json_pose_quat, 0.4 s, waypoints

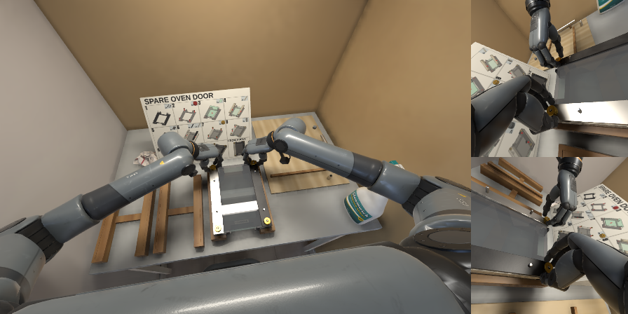R 508 -142 48, 0 -1 -100, 40 92 -1, 23, tips 17 27 124, 25 66 125, 6 67 124, -13 40 66. L 509 27 50, -1 0 -100, -52 85 0, 23, tips 17 -27 123, 25 -67 124, 6 -66 124, -13 -40 66. Base. Camera 121 -10 658, 57 -8 -82, -14 -99 0
{"right": {"position": [0.508, -0.142, 0.048], "rotation": [0.002, 0.205, 0.979, -0.005], "gripper": 0.023, "thumb": [0.017, 0.027, 0.124], "index": [0.025, 0.066, 0.125], "middle": [0.006, 0.067, 0.124], "ring": [-0.013, 0.040, 0.066]}, "left": {"position": [0.509, 0.027, 0.050], "rotation": [0.003, 0.270, -0.963, -0.001], "gripper": 0.023, "thumb": [0.017, -0.027, 0.123], "index": [0.025, -0.067, 0.124], "middle": [0.006, -0.066, 0.124], "ring": [-0.013, -0.040, 0.066]}, "base": [0.000, 0.000, 0.000]}

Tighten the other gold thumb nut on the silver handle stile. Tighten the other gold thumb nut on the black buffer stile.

{"right": {"position": [0.509, -0.142, 0.049], "rotation": [-0.001, -0.226, 0.974, -0.002], "thumb": [0.017, 0.026, 0.123], "middle": [0.006, 0.067, 0.125], "ring": [-0.013, 0.041, 0.066]}, "left": {"position": [0.509, 0.025, 0.051], "rotation": [-0.001, 0.647, -0.763, 0.001], "ring": [-0.013, -0.041, 0.066]}}
